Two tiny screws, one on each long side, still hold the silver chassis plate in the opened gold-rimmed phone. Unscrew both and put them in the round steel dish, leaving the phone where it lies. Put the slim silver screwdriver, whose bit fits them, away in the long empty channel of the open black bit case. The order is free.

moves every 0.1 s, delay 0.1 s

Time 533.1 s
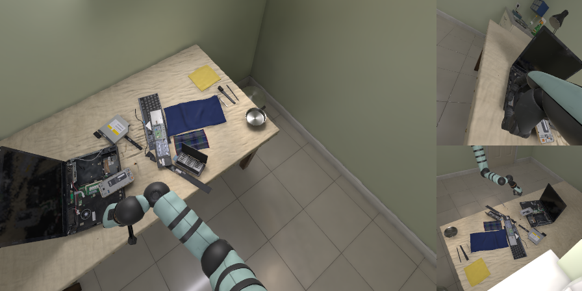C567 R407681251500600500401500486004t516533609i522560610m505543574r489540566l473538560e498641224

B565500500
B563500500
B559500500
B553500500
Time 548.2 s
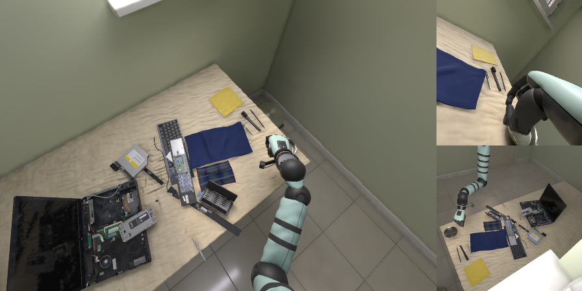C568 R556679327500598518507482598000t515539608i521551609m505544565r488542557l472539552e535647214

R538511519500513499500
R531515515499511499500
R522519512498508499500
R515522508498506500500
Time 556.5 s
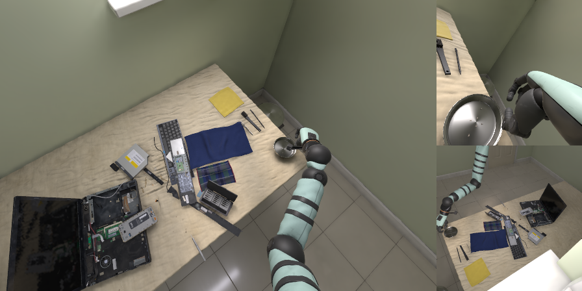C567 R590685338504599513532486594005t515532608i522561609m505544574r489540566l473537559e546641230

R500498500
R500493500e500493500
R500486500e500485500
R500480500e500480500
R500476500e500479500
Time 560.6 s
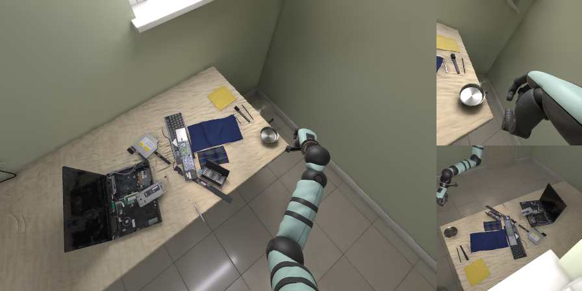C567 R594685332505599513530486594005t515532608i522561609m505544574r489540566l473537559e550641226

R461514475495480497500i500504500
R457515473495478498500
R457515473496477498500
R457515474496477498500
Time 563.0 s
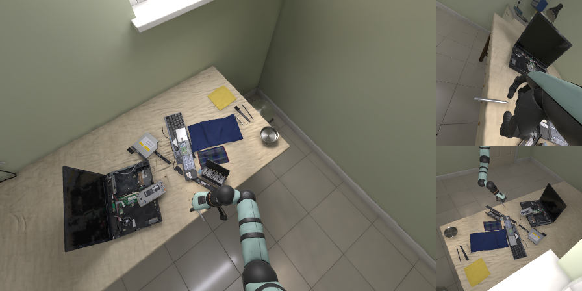C567 R483725263501600501401501483015t515525608i523567609m505544574r489540566l473537559e532646210

R490518490500488501500
R493515493500490500500
R495511494500493500500
R497505497
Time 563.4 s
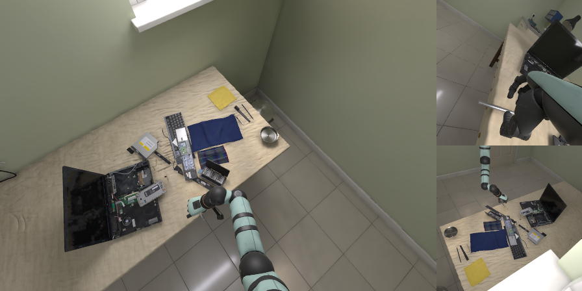C567 R478732258500600500406500467015t515525608i523567609m505544574r489540566l473537559e530645215

R500502498500499500500
hold
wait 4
R500500501
R499500502
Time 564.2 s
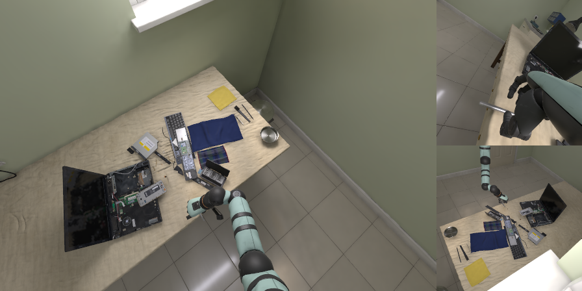C567 R478733258500600500406500465015t515525608i523567609m505544574r489540566l473537559e530645216

hold
hold
hold
R500505500
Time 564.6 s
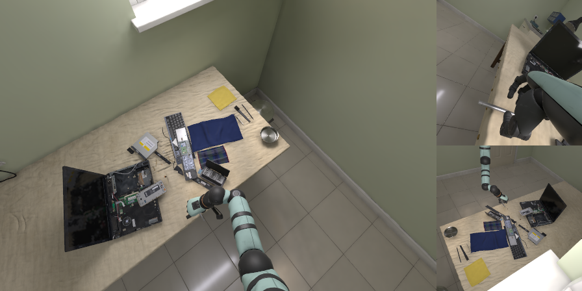C567 R477733258500600500406500465015t515525608i523567609m505544574r489540566l473537559e530645217

R500510501
R500511501500501500500
R500511501
R500511499
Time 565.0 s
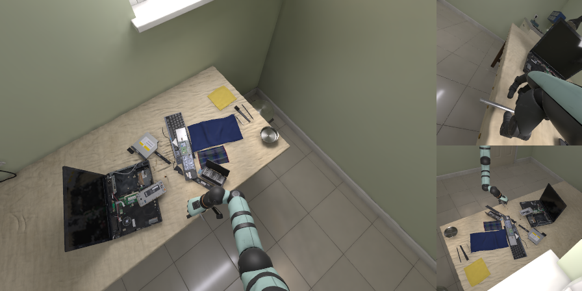C567 R477737259500600500406500465015t515525608i523567609m505544574r489540566l473537559e529645218

R500509500
R500507500
R500505501
hold
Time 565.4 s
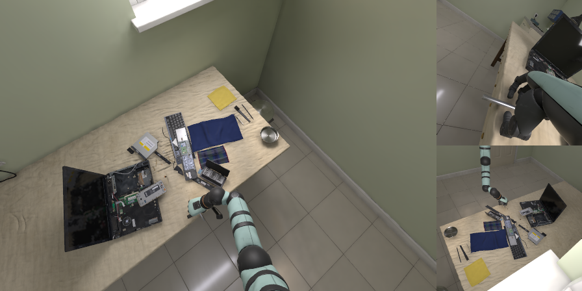C567 R477741258500600500406500466015t515525608i523567609m505544574r489540566l473537559e529645219

R500501500
Ri500501501
hold
Rt500502501i500499501
Rt500505501i499496501
hold
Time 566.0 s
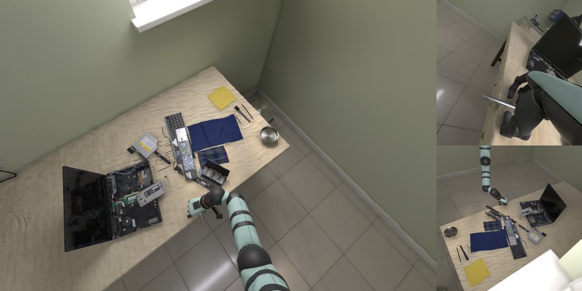C567 R477741259500600500406500466014t515526608i523566609m505544574r489540566l473537559e529644220

Ri500495500
Rt500502500i500495500
Ri500495500
Rt500502500i500495500
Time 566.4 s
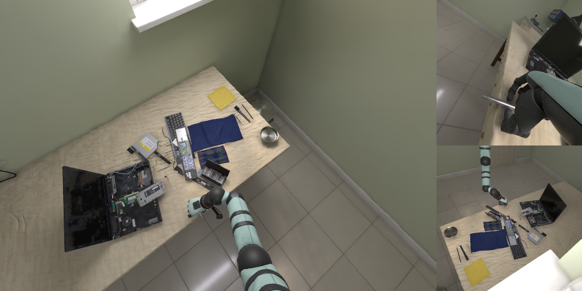C567 R477741259500600500406500466006t516531608i522560609m505544574r489540566l473537559e529644220

Rt500503500i500495500
Rt500503500i500496500
Rt500504500i500496500
Ri500500501
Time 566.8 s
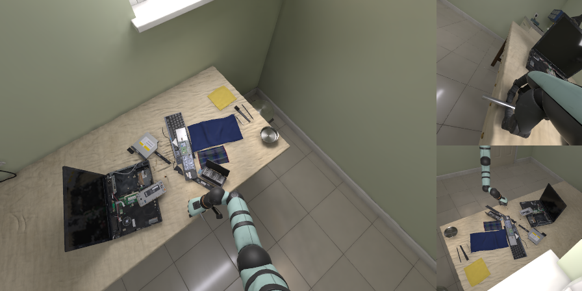C567 R477741259500600500406500466001t516533608i522555609m505544574r489540566l473537559e529644220

Rt500501500i500499500
Rt501502499i500497498m500500497r500500497l500501498
Rl500500497
Rt501504499i500496498m500500497r500500497
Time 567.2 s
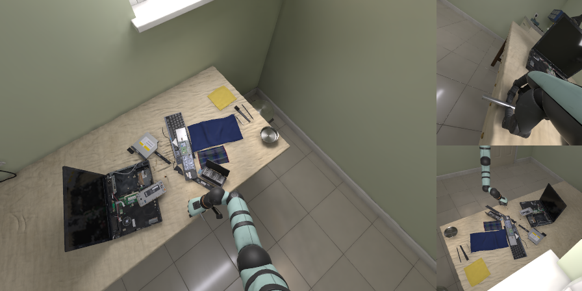C567 R477741259500600500406500466000t516534608i521554609m505544573r489540565l473538558e529644220

Rm500500497r500500497l500500498
hold
Rt500503499m500500497r500500497l500500498
hold
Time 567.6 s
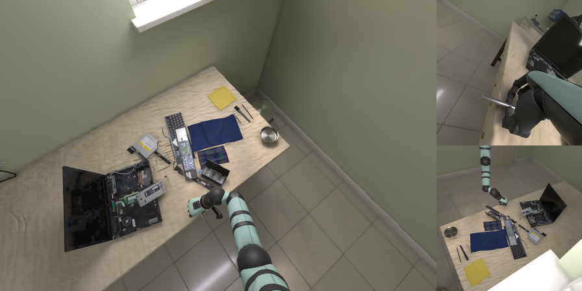C567 R477741259500600500406500466000t516535608i521554609m505544569r489540561l473538556e529644220

Rm500500497r500501497l500500498
R500499500
R500496500m500500497l500501498
R500493500i500496499m500501498r500501499
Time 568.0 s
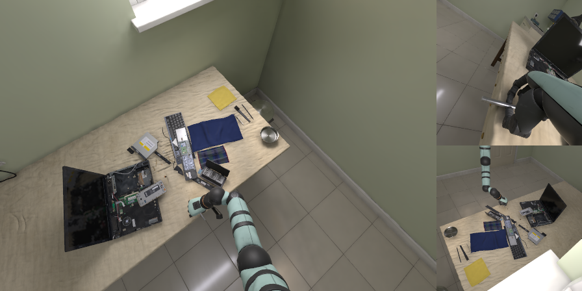C567 R477741258500600500406500466000t515535608i521553609m505544566r488541558l473538554e529644220

R500492500
R499490502500505500500
R497488505500510500500t501504499i500496498r500501500l500501500
R495486507500517500500
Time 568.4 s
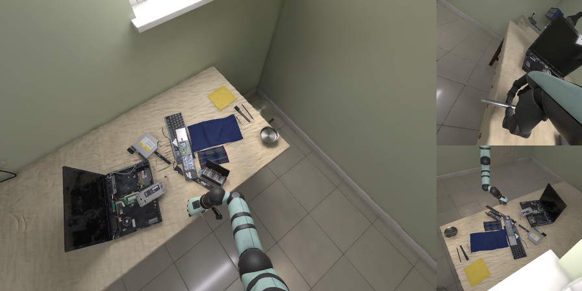C567 R477737259500600500404500471000t515535608i521553610m505545564r488542557l473539552e530645217

R493484512500523501500
R495485513500526501500
R497486515500527500500
R499489515500527500500
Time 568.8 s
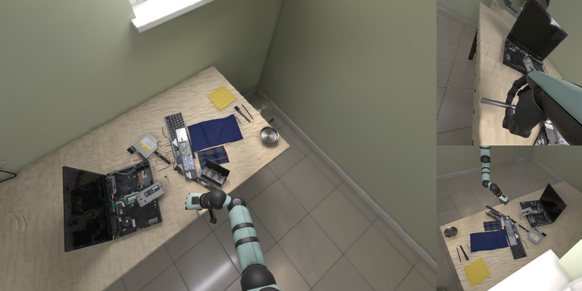C567 R475730265500600500400500505000t515535608i521553610m505545564r488542558l472539552e531647207

R501491516501527500500
R503491517501527500500
R503491517500527500500
R503492517500526500500
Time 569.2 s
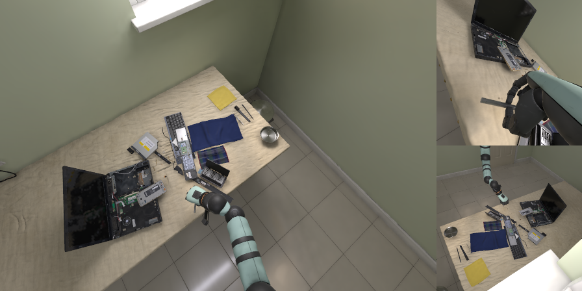C567 R475726272500600499411500545000t515535608i521553610m505545564r488542558l472539552e533647196

R504493516501526499500
R506494515501527499500
R506495515501527500500
R508497514501527499500
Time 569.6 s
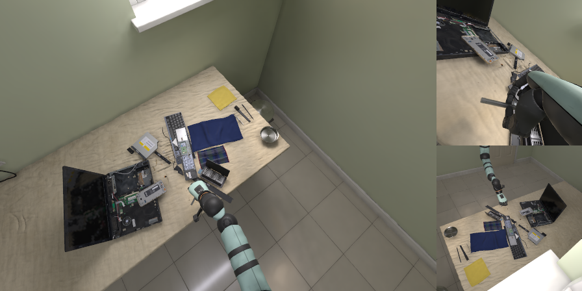C567 R477722279499600499436500577000t515535608i521553610m505545564r488542558l472539552e535647191

R509499514500527499500
R510500513500527499500
R512501513501527499500
R512502511501527499500
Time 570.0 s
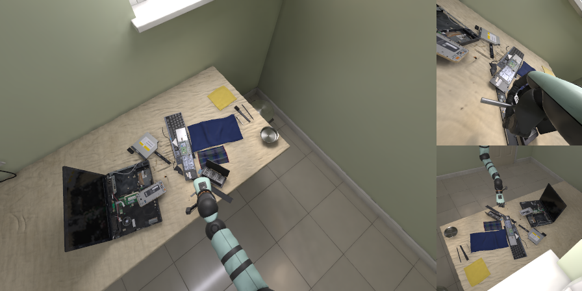C567 R482722285499600500473500596000t515535608i521553610m505545564r488542558l472539552e536647193

R512501512500526499500
R512501512500526499500
R512502512500527499500
R511503512499527499500
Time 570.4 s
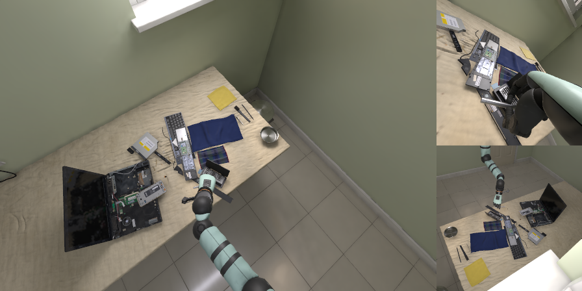C567 R487722290499600501513500599000t515535608i521553610m505545564r488542558l472539552e531647199

R511504513499527499500
R512508513499527498500
R511511512500526498500
R509513510500521499500
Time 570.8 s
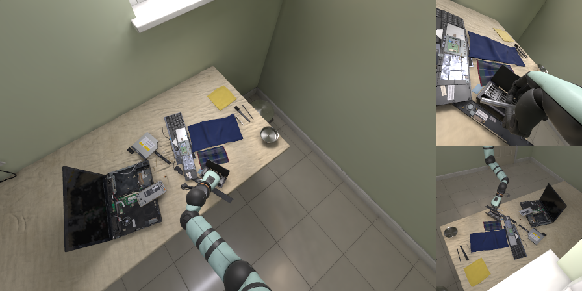C567 R492725295499600500552500586000t515535608i521553610m505545564r488542558l472539552e520646210

R507515507499516499500
R504514504499509499500
R501510502
R501506499
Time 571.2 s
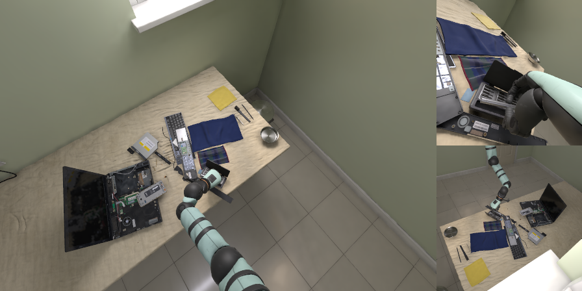C567 R495731298500600500568500574000t515535608i521553610m505545564r488542558l472539552e510642219

hold
hold
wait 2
R500503500500503500500
R499505500500505500500
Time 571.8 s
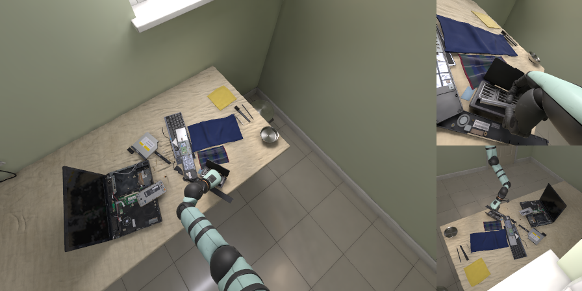C567 R495732298500600500567500574000t515535608i521553610m505545564r488542558l472539552e510642220

R498507500500507500500
R499508499500508500500
R499506499500505500500
R499505499500502500500
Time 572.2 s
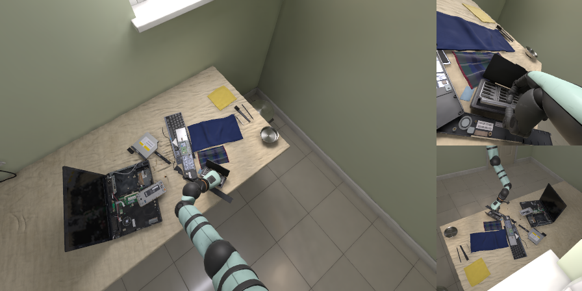C567 R494735298500600500575500567000t515535608i521553610m505545564r488542558l472539552e505639224

R500505500
R500503501
hold
R500501500
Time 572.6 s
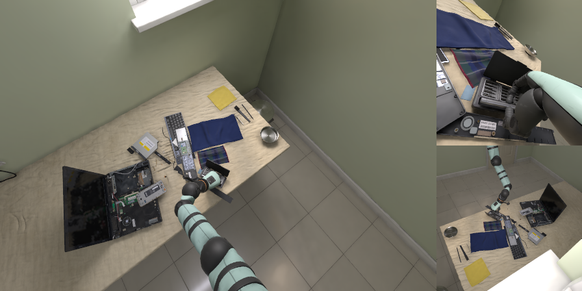C567 R494737298500600500576500565000t515535608i521553610m505545564r488542558l472539552e503638226

hold
hold
hold
R501500499500502500500
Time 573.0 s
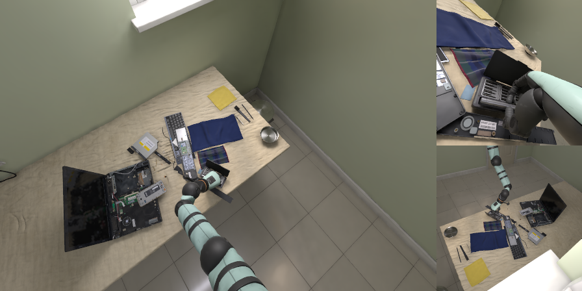C567 R494737298500600500576500565000t515535608i521553610m505545564r488542558l472539552e503638226

hold
R500501500500501500500
R500502500
R500502500
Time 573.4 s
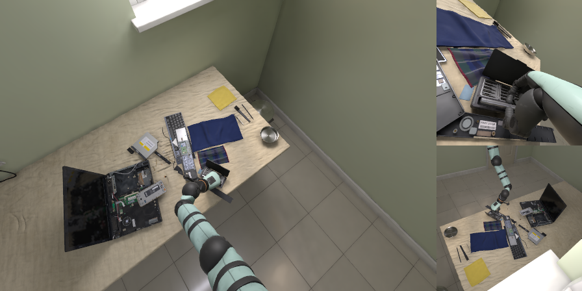C567 R495737297500600500577500564000t515535608i521553610m505545564r488542558l472539552e503637227

R501502500
hold
R500501500
hold
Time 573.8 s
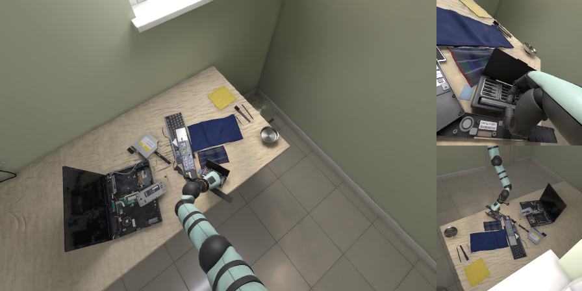C567 R495738298500600500577500564000t515535608i521553609m505545564r488542558l472539552e502637227

Rt502504498i499496497
hold
hold
hold
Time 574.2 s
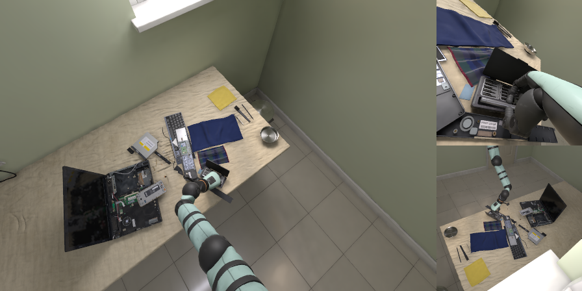C567 R495738297500600500577500564000t515535608i521553609m505545564r488542558l472539552e502637227

R500501500
hold
hold
Rt502503499i500497499
